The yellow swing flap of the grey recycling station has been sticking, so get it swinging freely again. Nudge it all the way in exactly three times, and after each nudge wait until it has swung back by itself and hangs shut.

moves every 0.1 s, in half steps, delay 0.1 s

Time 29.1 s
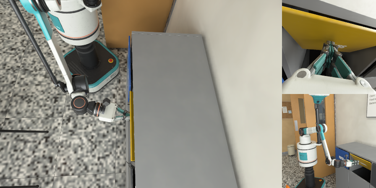C568 R507686293597518484484500401000e432584362

R419516500505500530500
R421508500506500528500
R437502498504498522500
R457500499502498516500
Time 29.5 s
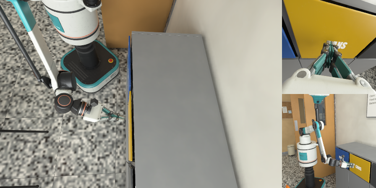C568 R490689292591538485484500401000e423575362

R481500501
R494496502
hold
hold
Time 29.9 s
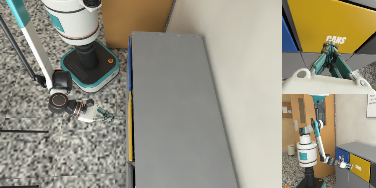C568 R488689292590540486484500401000e422574362

hold
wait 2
R510496503499500498500
R520496503500500494500
R536496504498500488500
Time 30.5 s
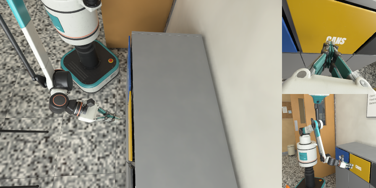C568 R490689292591539486484500401000e423575362

R551492504496500484500
R562490505497500480500
R564486506495500476500
R564482506495502476500
